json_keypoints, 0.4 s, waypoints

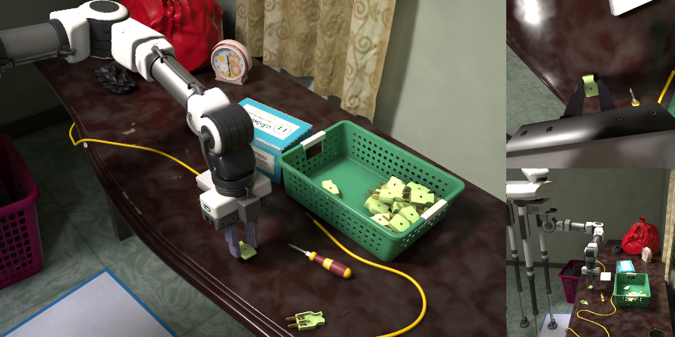R 611 -348 26, 0 -16 -99, 100 -3 0, 25. Camera 232 -852 697, 49 61 -62, 78 -62 0
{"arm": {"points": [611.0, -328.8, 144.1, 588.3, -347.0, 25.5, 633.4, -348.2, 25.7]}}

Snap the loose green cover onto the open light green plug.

{"arm": {"points": [609.8, -350.4, 197.4, 600.6, -360.2, 77.7, 618.5, -369.8, 78.8]}}
